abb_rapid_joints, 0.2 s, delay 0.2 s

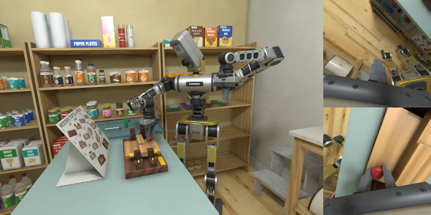R joints 55 40 -56 100 65 -102 160, 451 -201 75, 0 0 -100, 93 -36 0, 28. L joints 135 48 -118 113 -60 87 28, 380 200 288, 0 0 -100, -48 -88 0, 0. Torso joints 463. Base. Camera 1285 192 439, -92 -35 -20, -34 94 -4
T_ROB_R: MoveAbsJ [55.1,40.4,-56.5,99.9,65.5,-102.4,160.3], vmax, fine, tool0;
T_ROB_R: g_MoveTo 27.8;
T_ROB_L: MoveAbsJ [135.3,47.9,-117.5,112.5,-60.4,87.0,27.9], vmax, fine, tool0;
T_ROB_L: g_MoveTo 0.0;
Set_torso [462.6];
Set_base [0.0,0.0,0.0];

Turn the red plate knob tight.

T_ROB_R: MoveAbsJ [56.1,40.8,-57.8,100.2,65.9,-101.9,163.3], vmax, fine, tool0;
T_ROB_R: g_MoveTo 42.1;
T_ROB_L: MoveAbsJ [135.4,47.8,-117.5,112.4,-60.4,87.0,27.9], vmax, fine, tool0;
